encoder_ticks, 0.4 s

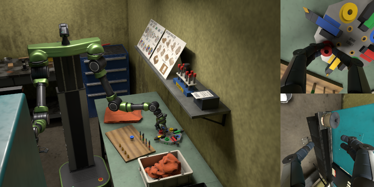R joints 10 42 73 0 -113 -5, 777 -342 251, 67 -7 -74, 73 -7 68, 70, tips 0 -44 146, 12 43 147, -12 43 147. L joints 51 16 86 9 -65 154, 424 646 58, -11 8 -99, 88 48 -5, 20, tips 0 19 144, 12 -15 145, -12 -21 146. Torso joints 680. Base. Camera 2133 -185 1386, -83 31 -46, 36 93 -1
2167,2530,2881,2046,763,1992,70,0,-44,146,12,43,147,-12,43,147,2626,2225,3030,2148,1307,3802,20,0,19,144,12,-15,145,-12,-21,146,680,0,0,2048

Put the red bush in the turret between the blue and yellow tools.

2167,2533,2875,2045,765,1992,70,0,-45,146,12,44,147,-12,44,147,2625,2228,3021,2147,1311,3802,6,0,1,137,12,-3,141,-12,-1,139,680,0,0,2048
